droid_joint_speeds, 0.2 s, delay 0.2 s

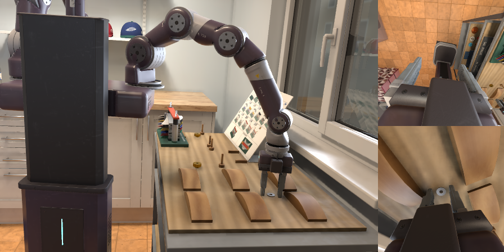R joints 112 53 40 56 0 30 76, -107 -608 24, 0 0 -100, 13 99 0, 41. L joints -10 10 17 111 0 42 10, 391 130 290, 0 0 -100, 0 -100 0, 94. Torso joints 848. Base. Camera -1091 -337 455, 97 -1 -24, 1 -100 6

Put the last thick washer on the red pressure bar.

[0.00, 0.01, -0.01, -0.01, 0.00, 0.02, 0.00, 0.99, 0.00, 0.00, 0.00, 0.00, 0.00, 0.00, 0.00, 0.00, 0.000, 0.000, 0.000, 0.00]
